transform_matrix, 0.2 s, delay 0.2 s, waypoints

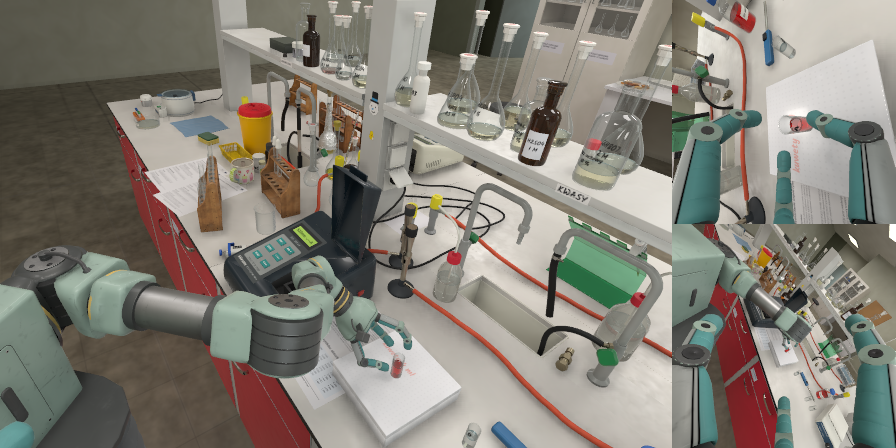R 317 -105 1424, -1 95 -30, 98 7 18, 142, tips 0 -82 147, 71 41 147, -71 41 147. L 569 423 1022, 76 -5 -65, -38 -84 -38, 59, tips 0 37 146, 32 -19 146, -33 -19 147. Camera 526 -158 1723, -13 82 -56, 98 19 5
right matrix: -0.192 0.981 -0.011 0.317 0.292 0.068 0.954 -0.105 0.937 0.180 -0.299 1.424; gripper: 0.142; thumb: 0.000 -0.082 0.147; index: 0.071 0.041 0.147; middle: -0.071 0.041 0.147
left matrix: 0.527 -0.385 0.758 0.569 -0.537 -0.842 -0.054 0.423 0.659 -0.378 -0.650 1.022; gripper: 0.059; thumb: 0.000 0.037 0.146; index: 0.032 -0.019 0.146; middle: -0.033 -0.019 0.147

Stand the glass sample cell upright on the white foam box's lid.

right matrix: -0.194 0.981 -0.010 0.317 0.292 0.068 0.954 -0.105 0.936 0.182 -0.300 1.424
left matrix: 0.527 -0.385 0.757 0.518 -0.537 -0.842 -0.055 0.424 0.659 -0.377 -0.651 1.082; thumb: 0.000 0.038 0.146; index: 0.032 -0.018 0.146
